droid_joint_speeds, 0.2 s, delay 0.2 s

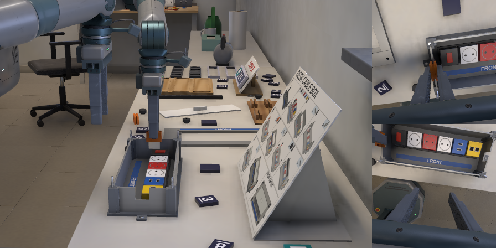R joints 106 67 -93 130 -78 95 63, 443 -342 177, 0 0 -100, 0 -100 0, 70. L joints 102 -7 -108 81 -75 73 84, 555 -166 80, 0 0 -100, 1 -100 0, 15. Torso joints 596. Base. Camera 672 -1632 533, -2 96 -28, 100 2 0

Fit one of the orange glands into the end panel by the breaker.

[0.00, 0.00, 0.00, 0.00, 0.00, 0.00, 0.00, 0.45, -0.06, -0.01, -0.04, -0.02, -0.04, -0.04, 0.00, 1.00, 0.000, 0.000, 0.000, 0.00]
